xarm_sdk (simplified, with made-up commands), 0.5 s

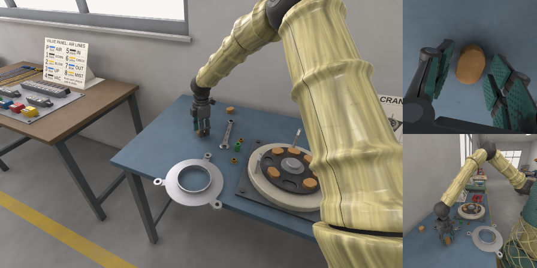R 859 -233 32, 0 -1 -100, -98 -18 1, 49. Base. Camera 133 -24 608, 75 -22 -62, -28 -96 0
arm.set_servo_cartesian([858.8, -233.4, 32.3, 179.7, -0.3, -79.7])
arm.set_gripper_position(375)
base.move(0.0, 0.0, 0.0)

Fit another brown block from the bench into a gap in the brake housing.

arm.set_servo_cartesian([859.2, -232.8, 31.9, 179.7, -0.4, -79.7])
arm.set_gripper_position(0)
base.move(0.2, 0.0, 0.0)
